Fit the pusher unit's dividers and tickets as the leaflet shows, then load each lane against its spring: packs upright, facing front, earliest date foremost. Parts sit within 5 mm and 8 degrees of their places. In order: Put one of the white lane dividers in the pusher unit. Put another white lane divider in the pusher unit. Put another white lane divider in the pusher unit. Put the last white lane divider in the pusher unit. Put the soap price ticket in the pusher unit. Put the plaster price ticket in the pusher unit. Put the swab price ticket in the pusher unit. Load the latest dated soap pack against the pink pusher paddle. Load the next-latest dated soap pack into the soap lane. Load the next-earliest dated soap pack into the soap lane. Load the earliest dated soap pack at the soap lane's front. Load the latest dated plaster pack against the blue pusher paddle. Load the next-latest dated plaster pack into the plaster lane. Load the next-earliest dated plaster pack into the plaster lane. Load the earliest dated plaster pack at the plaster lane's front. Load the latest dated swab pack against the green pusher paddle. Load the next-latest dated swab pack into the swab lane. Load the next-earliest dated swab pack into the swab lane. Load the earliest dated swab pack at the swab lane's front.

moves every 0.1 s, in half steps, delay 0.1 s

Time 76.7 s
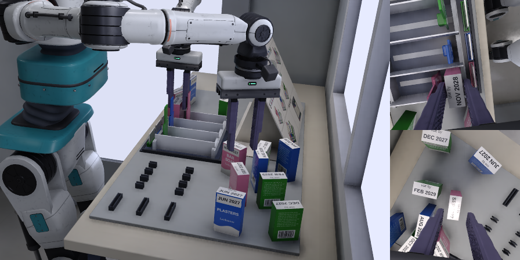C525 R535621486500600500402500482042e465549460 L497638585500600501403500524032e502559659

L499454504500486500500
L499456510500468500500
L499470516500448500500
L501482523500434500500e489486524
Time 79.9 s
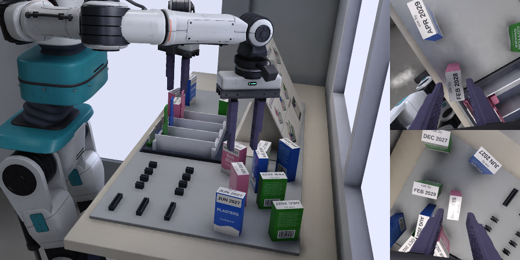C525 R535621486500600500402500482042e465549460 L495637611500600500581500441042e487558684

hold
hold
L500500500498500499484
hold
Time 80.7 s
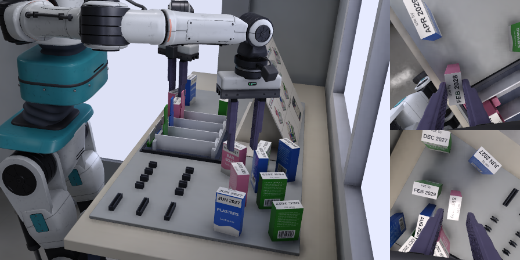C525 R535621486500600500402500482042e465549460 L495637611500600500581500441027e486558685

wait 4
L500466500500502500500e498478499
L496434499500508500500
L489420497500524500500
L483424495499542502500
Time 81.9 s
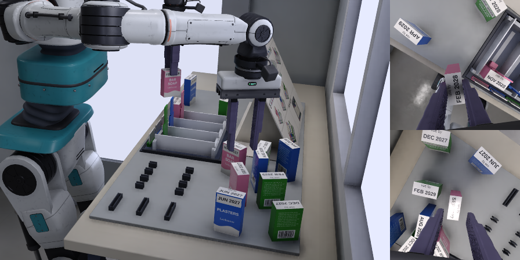C525 R535621486500600500402500482042e465549460 L490619609498600499538499408027e485551685

L487500473498582506500
L492498472501580504500
L494500471501580504500
L497500470501582504500
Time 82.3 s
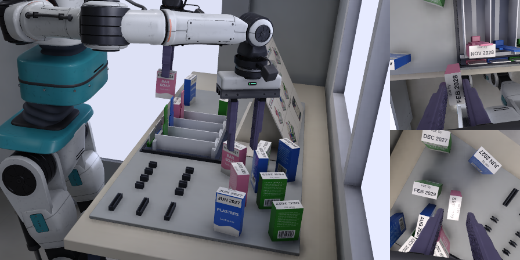C525 R535621486500600500402500482042e465549460 L487619602494600502469500405027e492550676

L497500470501582502500
L499500468501582502500
L501500469503582503500e528494444
L501500469504580501500
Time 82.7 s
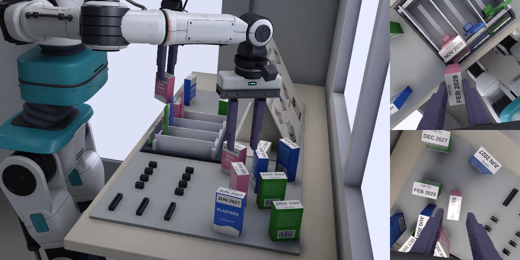C525 R535621486500600500402500482042e465549460 L486619596494600507423500436027e497551668

L502498467502580501500
L499498468504580501500
L500500471504576501500
L502504473502568501500
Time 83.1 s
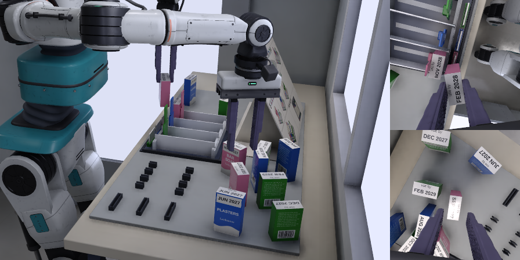C525 R535621486500600500402500482042e465549460 L486619589499599513400500493027e502550655

L501520482501546498500
L501532490501524498500
L499522496500510500500
hold
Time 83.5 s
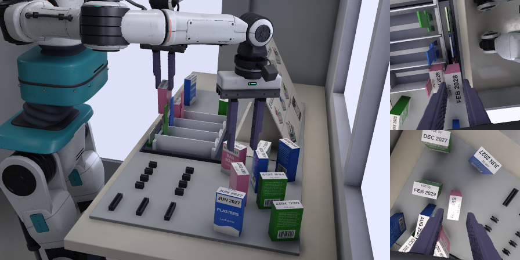C525 R535621486500600500402500482042e465549460 L486624585503599513403500523027e504553649

L500500500
hold
L504500499e499490498
L523504494e499494496
L541508489502500501500
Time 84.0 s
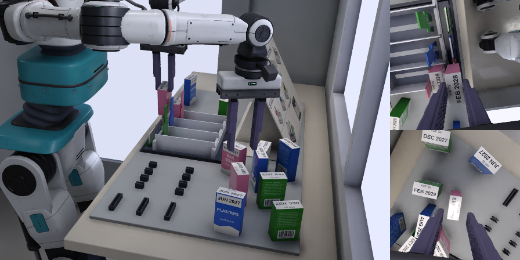C525 R535621486500600500402500482042e465549460 L487624585503599513403500523027e504552649

L546506485
L548504481
L531510486497500497500
L513516498494500498500
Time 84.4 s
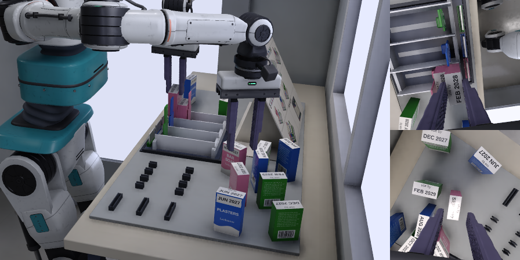C525 R535621486500600500402500482042e465549460 L496626582502599514403499523027e505554647

L506520508487500500500
L504522514481500501500
L500520515483500501500
L497516511487500500500
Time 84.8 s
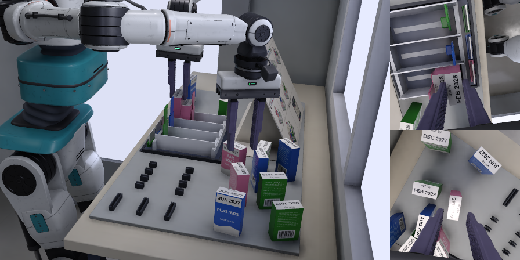C525 R535621486500600500402500482042e465549460 L497630584501600505403500523027e503558657

L496508505
hold
hold
L500500500500500500510
hold
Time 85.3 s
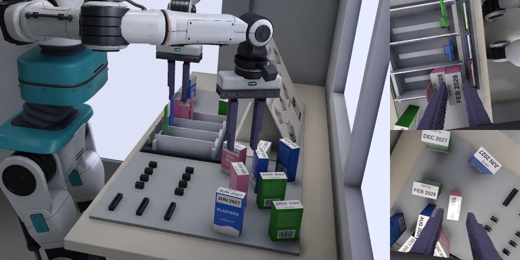C525 R535621486500600500402500482042e465549460 L497632585500600501403500523027e502559659

hold
hold
hold
L500500500
L500496500
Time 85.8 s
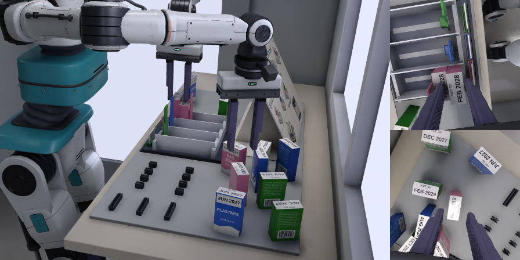C525 R535621486500600500402500482042e465549460 L497632585501600501403500523037e502559659

L500474500
L496454501499500502500
L473464506
L455484511
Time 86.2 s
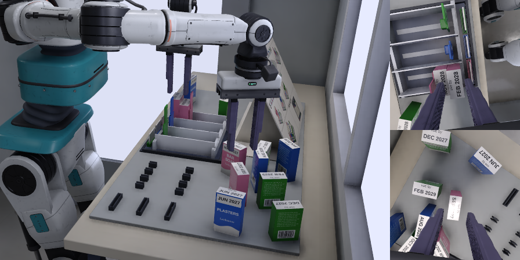C525 R535621486500600500402500482042e465549460 L496625585500600500403500523037e501557660

L468504509
L489520503
L498532499
L500536500e501512496
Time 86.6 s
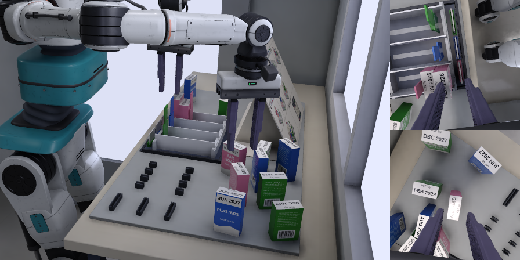C525 R535621486500600500402500482042e465549460 L490627587500600500403500523037e501557661

L500530500
L500518500
L501508498
L500504500
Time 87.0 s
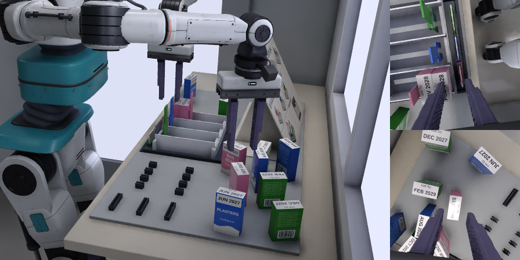C525 R535621486500600500402500482042e465549460 L490632587500600500403500523037e501559661

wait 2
R502522501
R502544501
R502556499
R502556499
